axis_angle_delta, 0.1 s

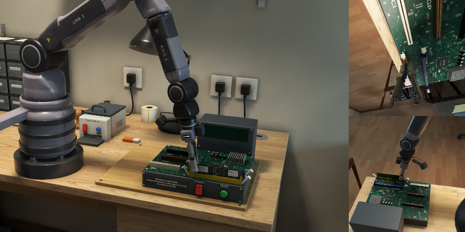R 467 -44 825, 19 2 -98, 0 100 2, 2. Camera 711 -1018 1268, -28 91 -30, 95 31 3

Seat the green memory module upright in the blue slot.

position: -0.1 0.0 1.1; rotation: -0.06 -0.98 0.20 0.1; gripper: 0.0
